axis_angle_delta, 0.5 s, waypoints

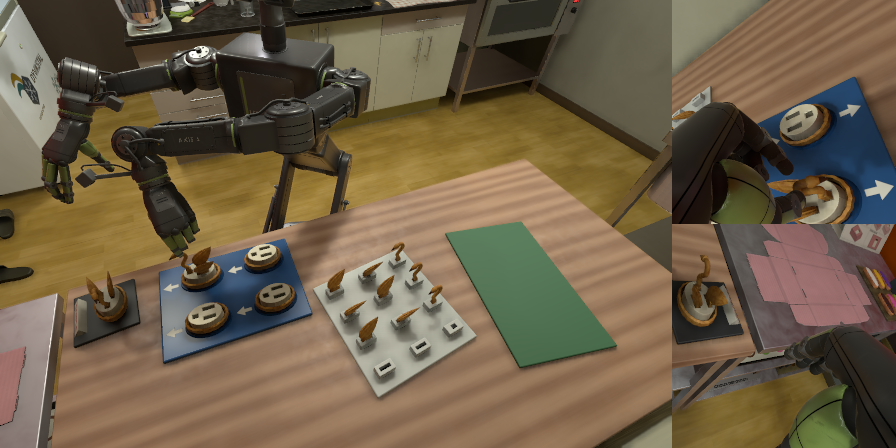R 493 -269 197, 1 0 -100, 100 -8 1, 96, tips 15 -12 123, 21 106 124, 4 106 125, -13 107 122, -28 104 102. L 558 -14 138, 0 -1 -100, -62 -78 1, 7, tips 15 -31 124, 15 -62 126, 6 -43 74, -10 -41 65, -22 -39 59. Base. Camera 912 444 728, -65 -19 -73, -30 95 2

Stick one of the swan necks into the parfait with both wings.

right position: 0.0 0.1 0.0
left position: 0.1 -0.1 0.2; rotation: 0.01 -0.04 1.00 2.6; gripper: 0.5; thumb: 0.0 -0.1 0.1; index: 0.0 0.3 0.0; middle: 0.0 0.0 0.0; ring: 0.0 0.1 0.1; little: 0.0 0.0 0.0
base: 0.0 0.0 0.0
